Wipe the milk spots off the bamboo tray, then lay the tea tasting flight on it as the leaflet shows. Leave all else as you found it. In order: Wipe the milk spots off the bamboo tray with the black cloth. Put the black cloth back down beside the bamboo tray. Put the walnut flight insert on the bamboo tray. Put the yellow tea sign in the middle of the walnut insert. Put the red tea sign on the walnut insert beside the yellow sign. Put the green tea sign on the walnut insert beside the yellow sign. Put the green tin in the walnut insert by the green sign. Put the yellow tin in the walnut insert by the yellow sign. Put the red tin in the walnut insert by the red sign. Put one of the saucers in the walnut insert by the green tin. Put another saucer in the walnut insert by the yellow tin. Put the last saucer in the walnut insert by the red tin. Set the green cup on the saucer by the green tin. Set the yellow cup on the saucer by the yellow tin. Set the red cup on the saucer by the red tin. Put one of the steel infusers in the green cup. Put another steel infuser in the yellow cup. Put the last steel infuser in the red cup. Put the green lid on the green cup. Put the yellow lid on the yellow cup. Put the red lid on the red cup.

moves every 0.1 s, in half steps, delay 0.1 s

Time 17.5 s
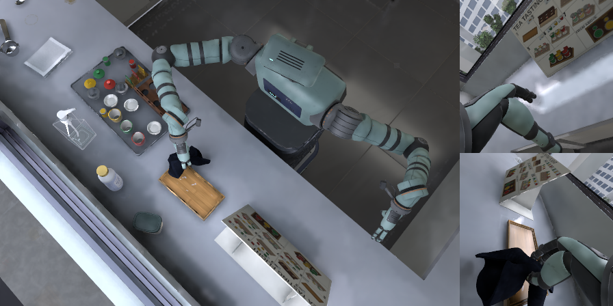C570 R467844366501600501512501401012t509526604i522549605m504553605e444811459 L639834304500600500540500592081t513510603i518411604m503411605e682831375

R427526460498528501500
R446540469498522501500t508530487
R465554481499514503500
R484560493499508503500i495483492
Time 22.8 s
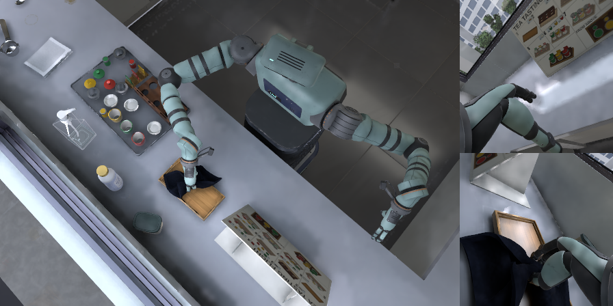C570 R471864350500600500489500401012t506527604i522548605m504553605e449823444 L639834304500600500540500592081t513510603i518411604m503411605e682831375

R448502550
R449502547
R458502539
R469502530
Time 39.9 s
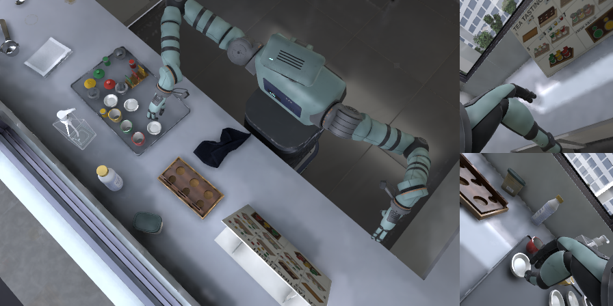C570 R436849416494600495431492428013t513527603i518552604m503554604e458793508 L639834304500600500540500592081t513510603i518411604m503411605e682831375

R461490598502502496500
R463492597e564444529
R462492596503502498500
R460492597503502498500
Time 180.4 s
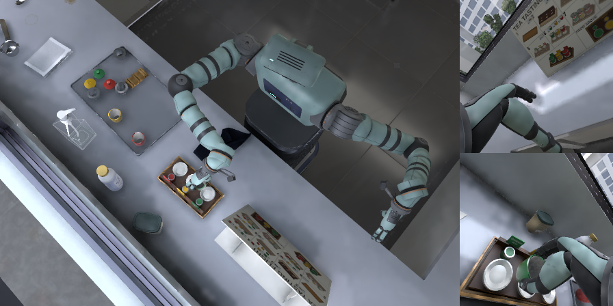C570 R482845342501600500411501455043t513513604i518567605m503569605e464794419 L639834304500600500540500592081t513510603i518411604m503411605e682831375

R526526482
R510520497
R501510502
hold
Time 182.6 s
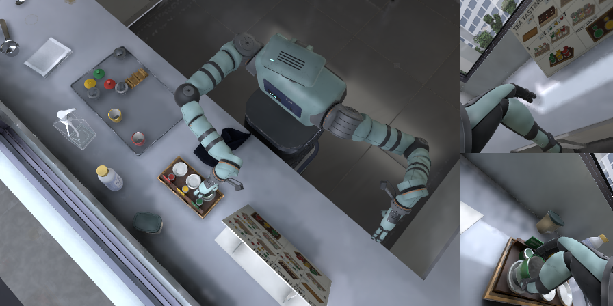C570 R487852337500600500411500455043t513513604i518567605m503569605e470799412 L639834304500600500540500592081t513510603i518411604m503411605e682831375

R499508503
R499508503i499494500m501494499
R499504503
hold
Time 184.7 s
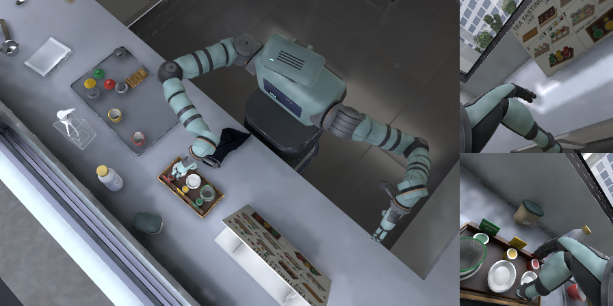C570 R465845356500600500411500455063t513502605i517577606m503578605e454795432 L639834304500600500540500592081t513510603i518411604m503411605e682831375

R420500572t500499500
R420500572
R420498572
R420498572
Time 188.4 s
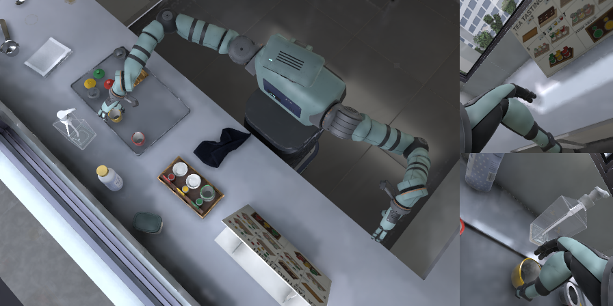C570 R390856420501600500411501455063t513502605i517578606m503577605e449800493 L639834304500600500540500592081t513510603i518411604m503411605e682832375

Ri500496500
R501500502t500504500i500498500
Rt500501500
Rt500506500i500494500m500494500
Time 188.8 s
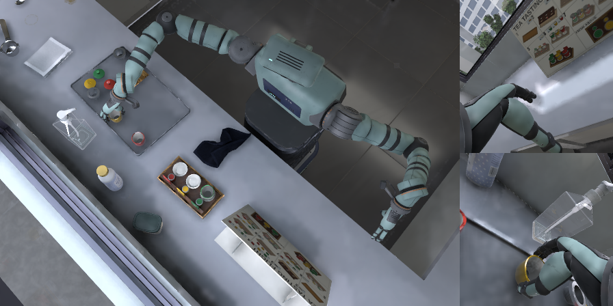C570 R390859420501600500410501455053t513507605i517573606m504573605e448801493 L639834304500600500540500592081t513510603i518411604m503411605e682831375

Rt500510500i500489500m500489500
Rt500501500i500499500m500498500
Rt500504500i500499500m500500499
Rt500509499i500498500m500499499
Rt500511498i500495499m500497499
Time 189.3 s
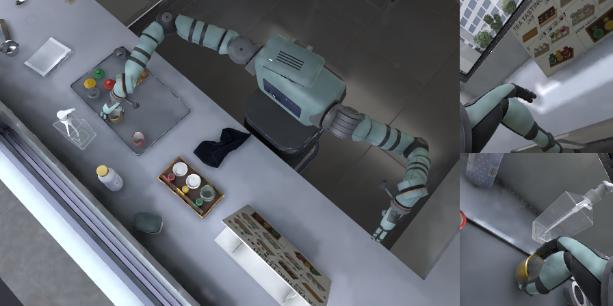C570 R390859420501600500411501455046t513510605i517568606m503569606e448801493 L639834304500600500540500592081t513510603i518411604m503411605e682831375

Rt500509499
Rt500510499i500493499m500493499
hold
Rt500511499
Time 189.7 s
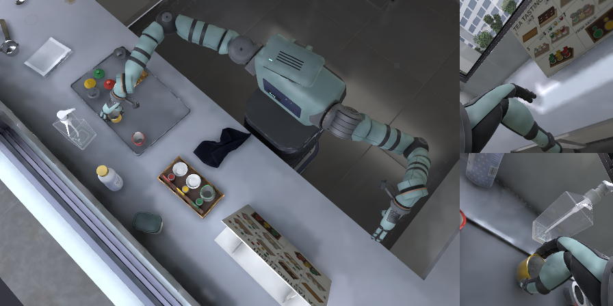C570 R390859420501600500411501455043t513512604i518567605m503569605e448801493 L639834304500600500540500592081t513510603i518411604m503411605e682831375

hold
R503488501
R503470501
R512450493
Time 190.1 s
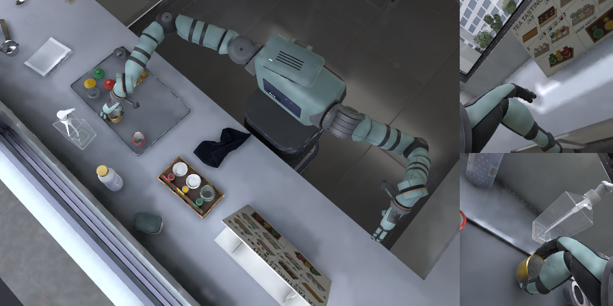C570 R390859420501600500411501455043t513512605i518566605m503568605e449801493 L639834304500600500540500592081t513510603i518411604m503411605e682831375

R530434480
R550436463
R568452447
R580472435
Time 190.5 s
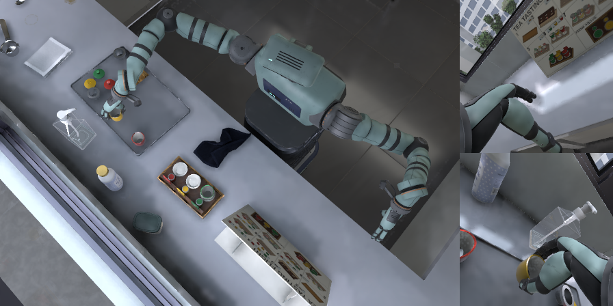C570 R396847415500600500410500455043t513512605i518566605m503568605e449797493 L639833304500600500540500592081t513510603i518411604m503411605e682831375

R582486431
R582494431
R583498433
R584500435
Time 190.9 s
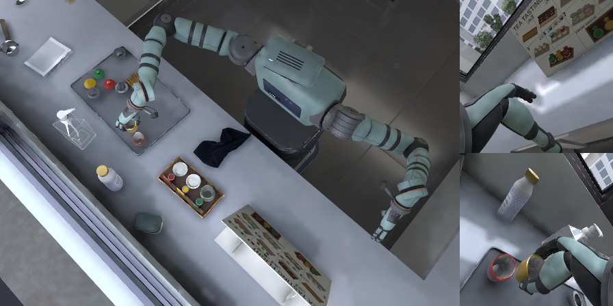C570 R411843402500600500410500456043t513512605i518566605m503568605e447797485 L639834304500600500540500592081t513510603i518411604m503411605e682831375

R584500435
R583498433e495498426
R582498431498498501500e499496421
R583498433e504496418
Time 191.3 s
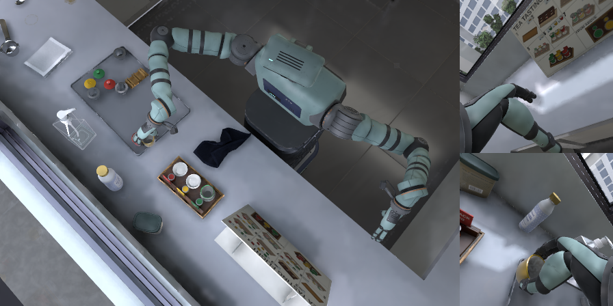C570 R431844385500600500410500456043t513512605i518566605m503568605e445798471 L639834304500600500540500592081t513510603i518411604m503411605e682831375

R584500435
R583496433
R583498433
R583498433
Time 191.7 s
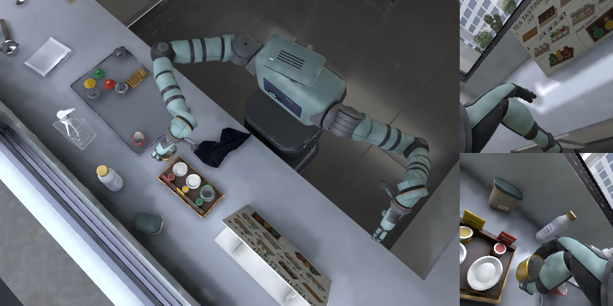C570 R450844370499600500411499455043t513512605i518566605m503568605e447797452 L639834304500600500540500592081t513510603i518411604m503411605e682831375

R583500436
R575506443
R560516452
R541522468
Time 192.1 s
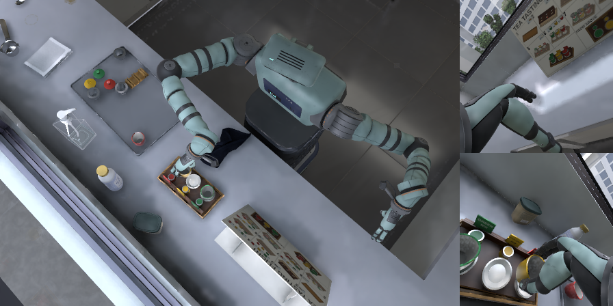C570 R468845355500600500411500455043t513512605i518566605m503568605e454795433 L639834304500600500540500592081t513510603i518411604m503411605e682831375

R521524488
R506518499
hold
hold
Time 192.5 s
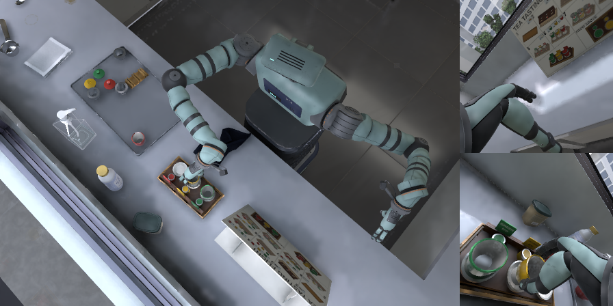C570 R473850350500600500411500455043t513512605i518566605m503568605e458798426 L639834304500600500540500592081t513510603i518411604m503411605e682831375

hold
hold
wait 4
R499496505
hold
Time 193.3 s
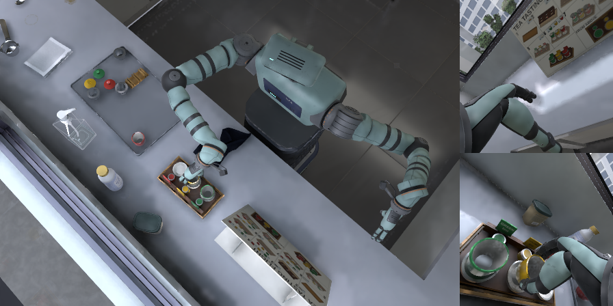C570 R473851350500600500411500455043t513512605i518566605m503568605e457798426 L639834304500600500540500592081t513510603i518411604m503411605e682831375

hold
hold
R499500503
R498504501
R498506501
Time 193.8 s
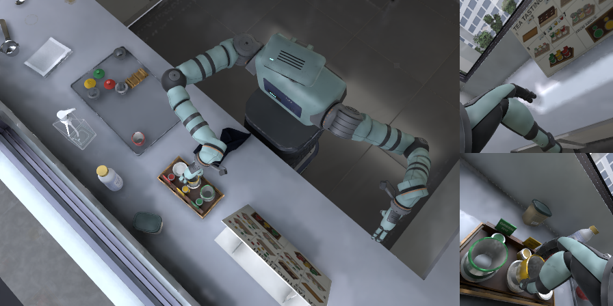C570 R473851350500600500411500455043t513512605i518566605m503568605e457798427 L639834304500600500540500592081t513510603i518411604m503411605e682831375

R499506503
R499506503
R501508502
R501508502
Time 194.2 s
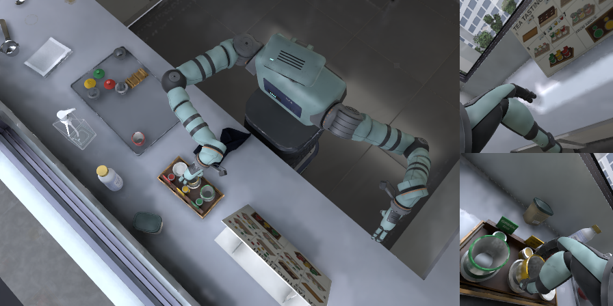C570 R473853350500600500411500455043t513512605i518566605m503568605e457800426 L639834304500600500540500592081t513510603i518411604m503411605e682831375

R499508503
hold
R500500504
hold
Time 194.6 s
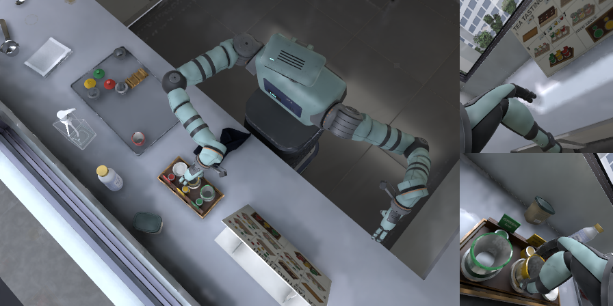C570 R473855350500600500411500455043t513512605i518566605m503568605e457801426 L639834304500600500540500592081t513510603i518411604m503411605e682831375

hold
Rt501510499i499495500m501495500
R499498503t500504500i500498500m500498500
Rt500499500i500501500m500501500
R499494503t500499500
R499484503t500498500i500502500m500502500
R499470503t500498500i500502500m500502500
R502460503t500495500i500505500m500505500
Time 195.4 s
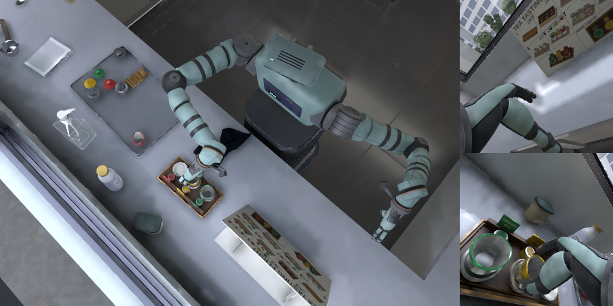C570 R473854350500600500411500455046t513510605i518568605m503570605e457800426 L639834304500600500540500592081t513510603i518411604m503411605e682831375

R499460505t500490500i500510500m500509500
R483468518
R463478532m500505500
R441488550m500501500
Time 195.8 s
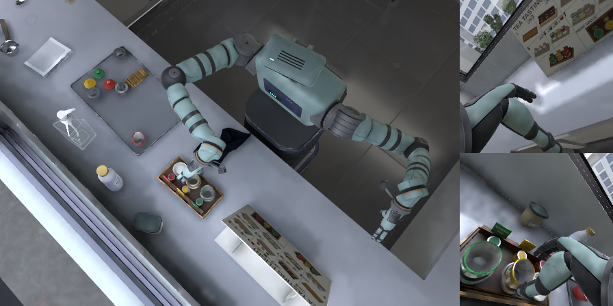C570 R472847351500600500411499455059t513504605i518575606m503576605e456796429 L639834304500600500540500592081t513510603i518411604m503411605e682831375

R426496563
R418500569t500504500i500497500m500498500
R416498570t500501500i500499500m500499500
R416500570t500503500i500498500m500499500
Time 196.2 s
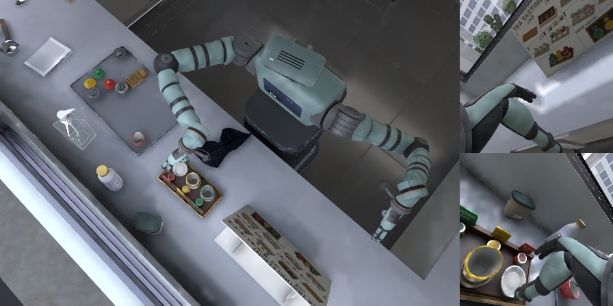C570 R459845362500600499411499455067t513500605i518578605m503579605e449797444 L639834304500600500540500592081t513510603i518411604m503411605e682831375

R416500570t500499500i500501500
R415500572
R415500572
R416500570
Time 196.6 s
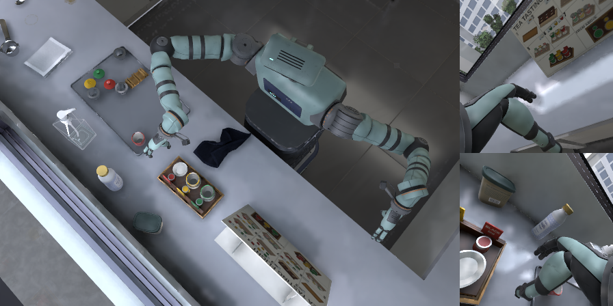C570 R438846378500600499411500455064t513501605i518577605m503578605e445798464 L639834304500600500540500592081t513510603i518411604m503411605e682831375

R418500569
R428500562502502499500
R440498551
R456498536
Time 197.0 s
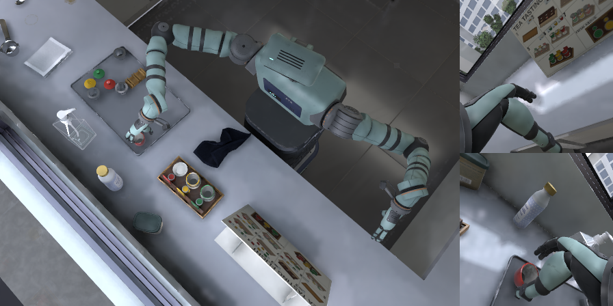C570 R420846393500600500411500455064t513501605i518577605m503578605e445799479 L639834304500600500540500592081t513510603i518411604m503411605e682831375

R472498524
R488498512
hold
hold
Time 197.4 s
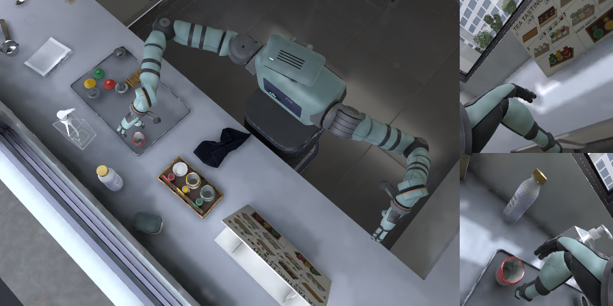C570 R413847398501600500411501455064t513501605i518577605m503578605e446799483 L639834304500600500540500592081t513510603i518411604m503411605e682831375

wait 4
R503498501
hold
hold
hold
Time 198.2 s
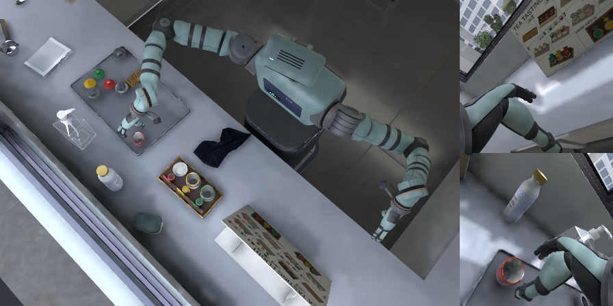C570 R413847398500600500410500455064t513501605i518577605m503578605e446799483 L639834304500600500540500592081t513510603i518411604m503411605e682831375

R506506494
R511514487
R512524481498498501500
R510532482
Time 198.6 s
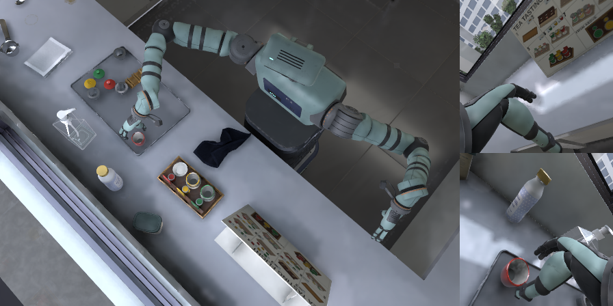C570 R414848396500600500410501455064t513501605i518577605m503578605e446799481 L639834304500600500540500592081t513510603i518411604m503411605e682831375

R506536491
R503534498t500502500i500498500m500497500
R501526502t500504500i500495500m500495500
R502520503
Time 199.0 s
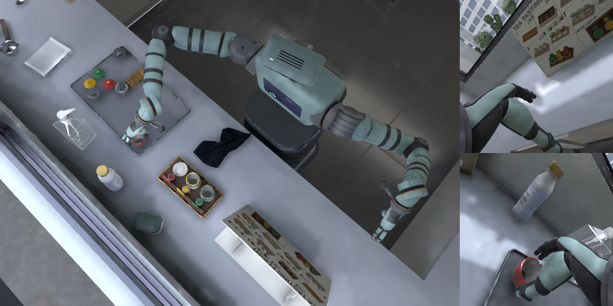C570 R416856393500600500411500455064t513501605i518577605m503577605e445803479 L639834304500600500540500592081t513510603i518411604m503411605e682831375

R501510502t500504500m500497500
Rt500502500m500499500
Rt500506500i500496500m500498500
Rt499503500m500496500
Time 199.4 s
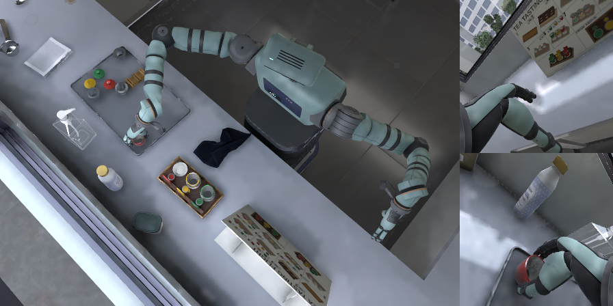C570 R416859393500600500411500455055t513505605i518573605m503573605e445805479 L639834304500600500540500592081t513510603i518411604m503411605e682831375

Rt499508500i500492500m500491500
Rt500509500i500495500
Rt500501500i500495500
Ri500499500m500499500
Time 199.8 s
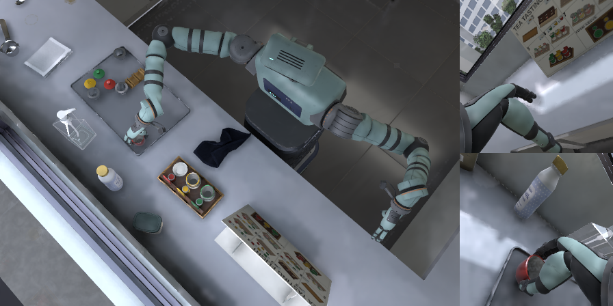C570 R416859393500600500411500455044t513510605i518566605m503567606e445805479 L639834304500600500540500592081t513510603i518411604m503411605e682831375

Rt500504499i500497499m500498499
Rt500510499i500496499m500497499
Rt501512499i500494499m500496499
hold
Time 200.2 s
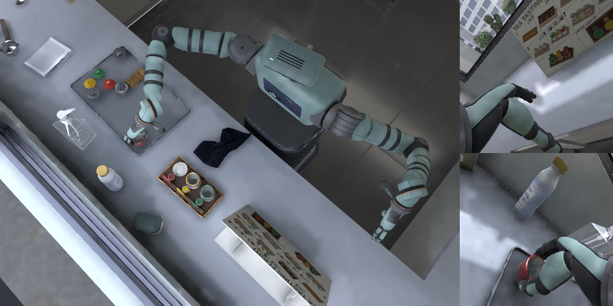C570 R416859393500600500411500455044t513510604i518565605m503567605e445805479 L639834304500600500540500592081t513510603i518411604m503411605e682831375

Rt500512499i500493500m501494499
hold
hold
R503480501
R510462497
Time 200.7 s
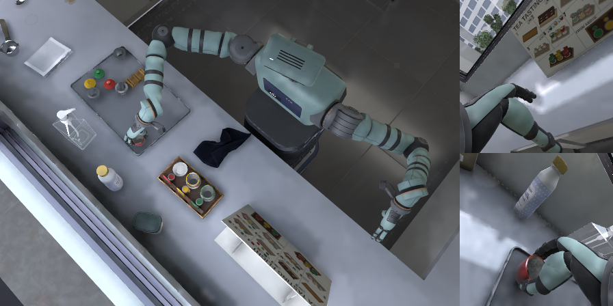C570 R416859393500600500411500455043t513510605i518564606m504567605e445805479 L639834304500600500540500592081t513510603i518411604m503411605e682831375

R531452481501500502500
R555452464
R574464448
R583476440
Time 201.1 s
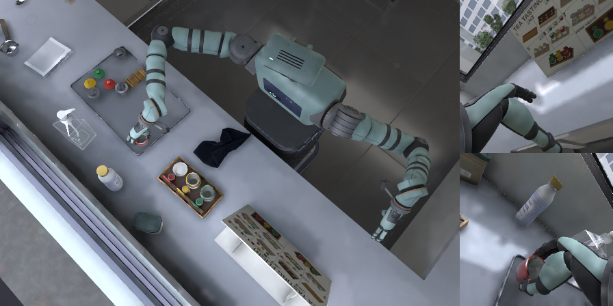C570 R422851389499600500411499455043t513510605i518564606m504567605e445801475 L639834304500600500540500592081t513510603i518411604m503411605e682831375

R587482438
R588484440e507488419
R588486440e512486416
R586488441e518486414
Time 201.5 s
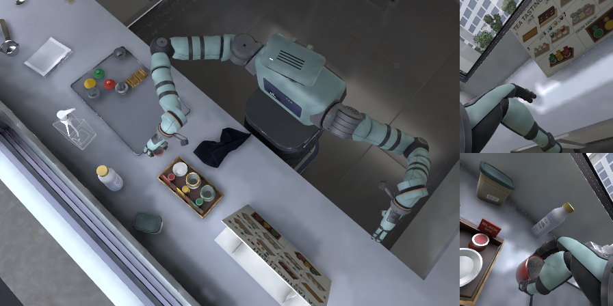C570 R438847377499600500411499455043t513510605i518564606m504567605e445800460 L639834304500600500540500592081t513510603i518411604m503411605e682831375

R575498450e520494425
R559512462
R534520479499500498500
R515520493t502512499m500495499
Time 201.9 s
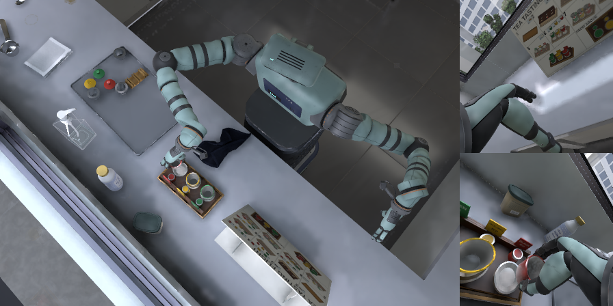C570 R456847365499600500411499455043t513510605i518564606m504567605e449798444 L639834304500600500540500592081t513510603i518411604m503411605e682831375

R503512501
hold
hold
hold
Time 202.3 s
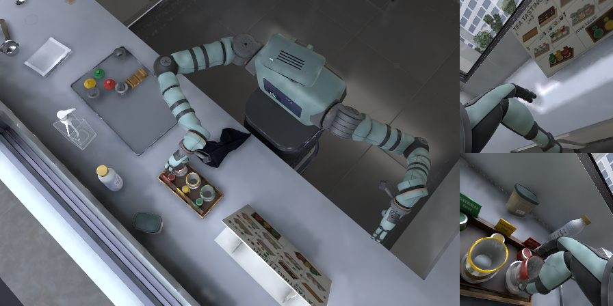C570 R459851362500600500411500455043t514510605i518564606m504567605e449800442 L639834304500600500540500592081t513510603i518411604m503411605e682831375

hold
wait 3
Rt499512499i499493499
R498496504
hold
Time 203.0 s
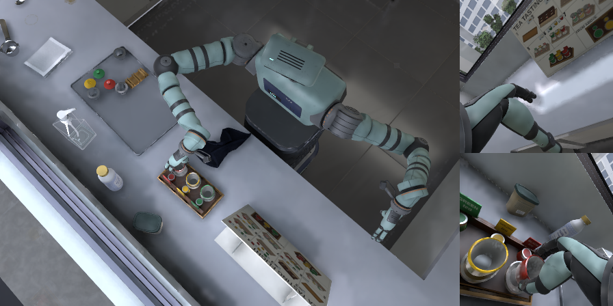C570 R459851362500600500411500455043t514510605i518564606m504567605e449800442 L639834304500600500540500592081t513510603i518411604m503411605e682831375

hold
hold
R502500503
R503502501
